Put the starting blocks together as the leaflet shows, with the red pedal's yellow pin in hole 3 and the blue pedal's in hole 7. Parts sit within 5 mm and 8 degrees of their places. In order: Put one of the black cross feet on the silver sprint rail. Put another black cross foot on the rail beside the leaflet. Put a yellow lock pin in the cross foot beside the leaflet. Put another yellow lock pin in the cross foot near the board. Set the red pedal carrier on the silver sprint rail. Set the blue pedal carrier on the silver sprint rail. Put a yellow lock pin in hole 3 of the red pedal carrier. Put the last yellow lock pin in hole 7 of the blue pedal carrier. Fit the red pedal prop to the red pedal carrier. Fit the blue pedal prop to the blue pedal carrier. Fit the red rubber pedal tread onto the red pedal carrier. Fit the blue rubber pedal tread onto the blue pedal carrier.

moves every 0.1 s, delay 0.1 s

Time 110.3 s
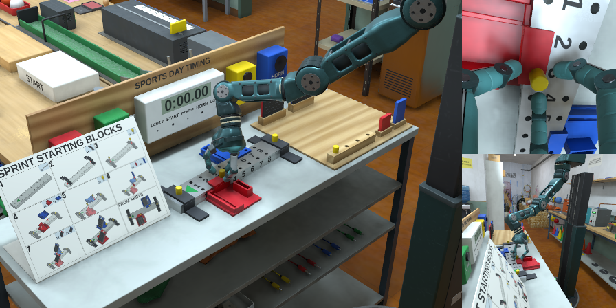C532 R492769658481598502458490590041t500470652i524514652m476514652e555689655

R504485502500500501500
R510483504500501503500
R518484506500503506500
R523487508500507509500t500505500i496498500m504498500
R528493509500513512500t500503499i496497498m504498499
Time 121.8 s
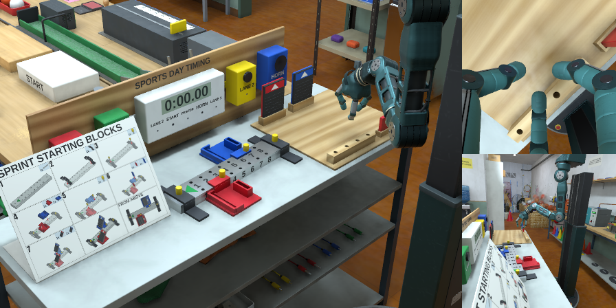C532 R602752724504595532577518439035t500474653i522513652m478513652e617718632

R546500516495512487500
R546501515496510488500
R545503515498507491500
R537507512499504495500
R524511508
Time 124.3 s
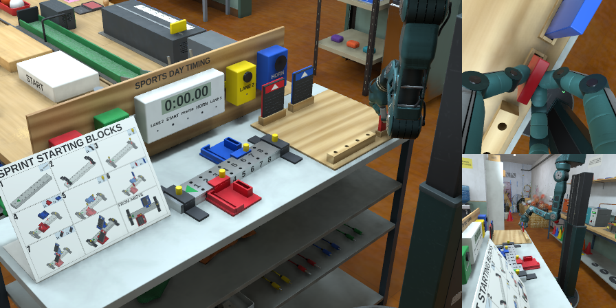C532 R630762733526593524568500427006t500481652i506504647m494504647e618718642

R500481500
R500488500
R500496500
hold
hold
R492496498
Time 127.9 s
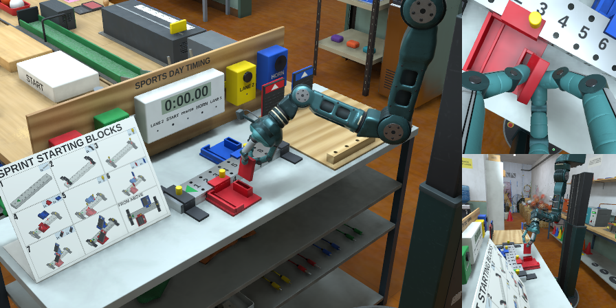C532 R511756650459590515568519570006t500481652i506504647m494504647e610718638

hold
hold
R500499500
R500500500500499500500
R500500501501499501500
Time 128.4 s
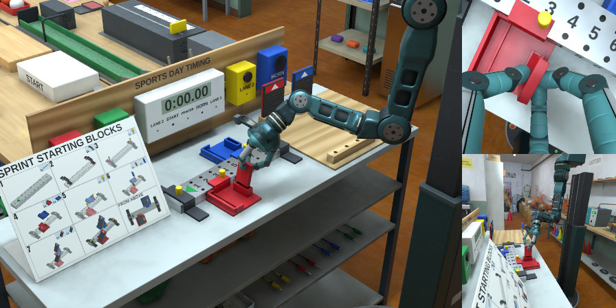C532 R511758649459590514569520570006t500481652i506504647m494504647e610718638

R500501502501499502500
R500503501
R501505501
R502504500
R503502500
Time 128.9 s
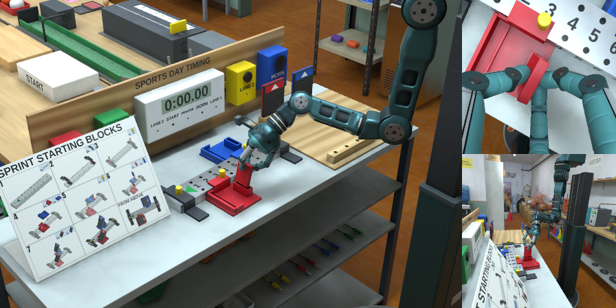C532 R511759650457589515567520571006t500481652i506504647m494504647e611718638

R500502499501500497500
R496503498502500493500
R494503498504501490500
R493504498505501490500
R495507498503500494500
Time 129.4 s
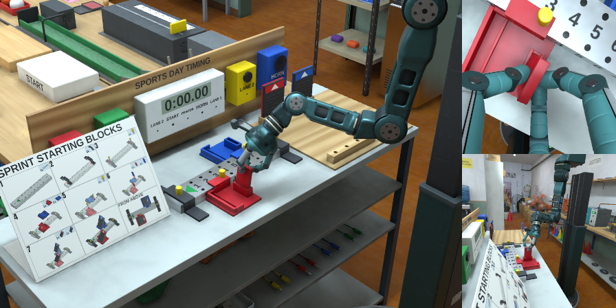C532 R510761649467593519569510571006t500481652i506504647m494504647e604717639

R498510499501500497500
R500511500501500499500
R500510500
R500506500
hold
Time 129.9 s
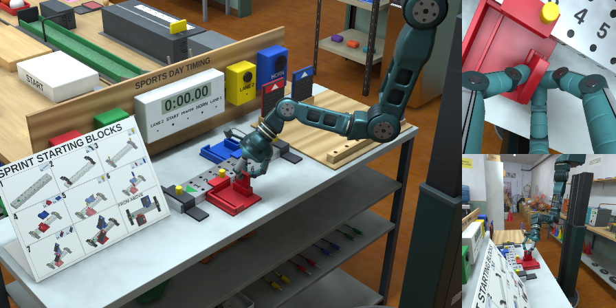C532 R509766649472593521570505572006t500481652i506504647m494504647e603717639

hold
Rt500515493i489494492m511494492
Rt500501500i499500500m501500500
Rt500499500i501500500m499500500
Rt500499500i501501500m499501500
Rt500499500i502501500m498501500
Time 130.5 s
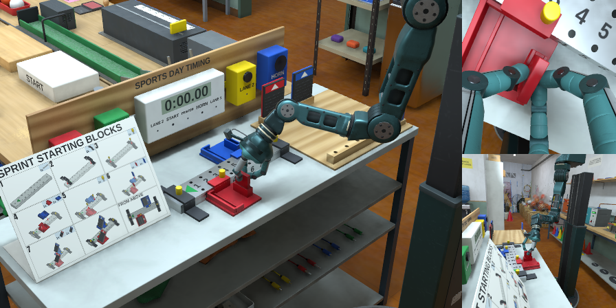C532 R509766649471593521569505572009t500478652i508504647m493504647e603717639

Rt500498499i502501500m498501500
Rt500491500i513508503m486508503
Rt500488500i516509504m484510504
Rt500493501i514508504m486508504
Rt500499500
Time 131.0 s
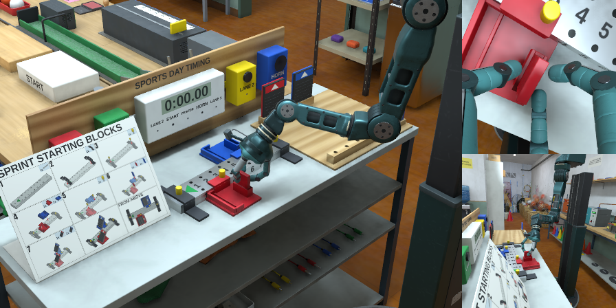C532 R509766649472593521570505572040t500467652i522513651m478513651e603717639

R500496501t500502500i504502501m496502501
R501489502
R504485504
R508486507i501501500
R513487512500501500500t500505500i497498500m504498500
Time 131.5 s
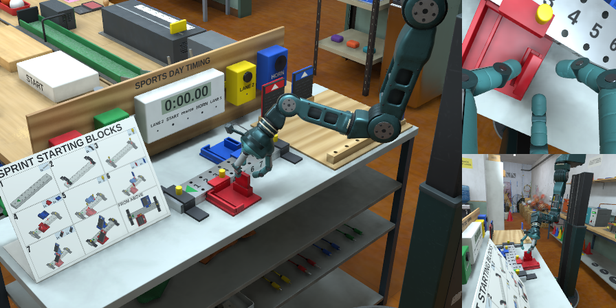C532 R511761651471593521569505572044t500469652i526515652m474515652e604717639

R518487518499502500500
R525489525498504500500t500501500i499500500m501500500
R533492532497507501500t500505498i494496498m507496498
R537494535497511502500t500501500i499499500m501500500
R539496536496514502500t500503499i497498499m504498499
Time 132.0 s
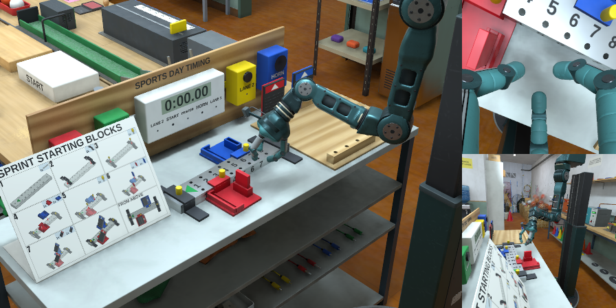C532 R526756665472594520577510563032t500475651i521512651m480512651e614718638

R539496535496516503500t500507498i492495497m509495497
R539496534497517504500t500499501i501501501m498501501
R540497534498517505500
R541497533499517505500
R540497532499517504500
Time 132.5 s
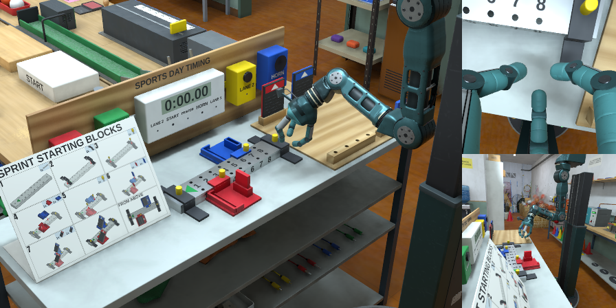C532 R548753684470593523591521536033t500475652i521512652m479512652e624718629

R541496533500517502500
R541496533501517500500
R540497532501518499500
R541497531500518499500
R542497531500518499500
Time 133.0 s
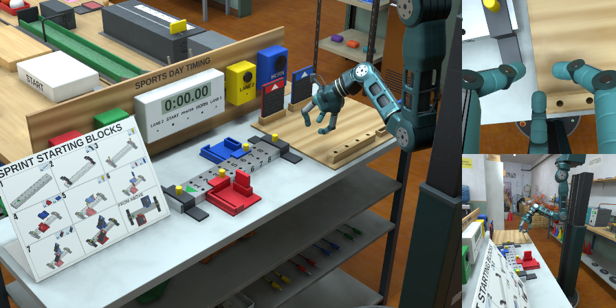C532 R571751702477592531597523505034t500474653i522513652m478513652e621717624

R542497530501518499500
R543497529501518498500
R543496529501518497500
R542496529501518496500
R540497527500518494500
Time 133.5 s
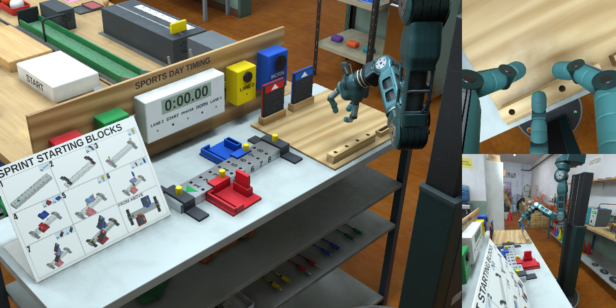C532 R595749718491592538594520472034t500474653i522513652m478513652e617718628

R538496526500517493500
R537496524500517492500
R536496523501517491500
R536497522501516491500
R536497522502516491500
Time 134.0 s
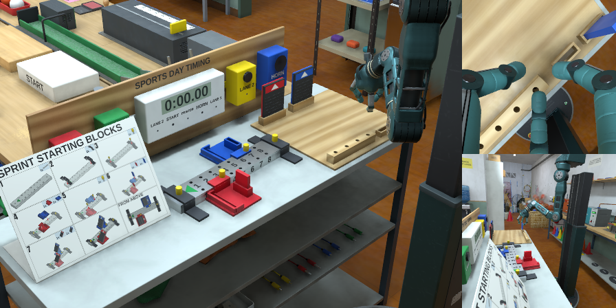C532 R616747731517592537582508444035t500474653i522513652m478513652e617718638

R539496523502515491500
R542496523502513492500
R542498522502510493500
R539502520502506495500
R531506516501503498500
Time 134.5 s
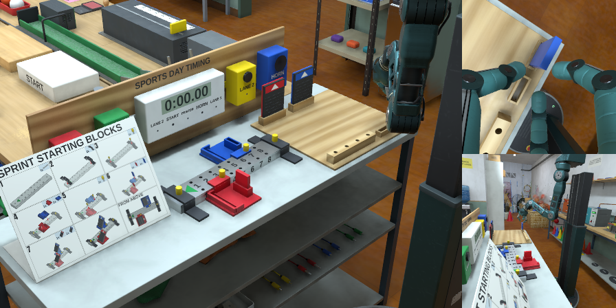C532 R639747744536587534569500427035t500474653i522513652m478513652e619717650

R519509510
R509509505
hold
hold
hold
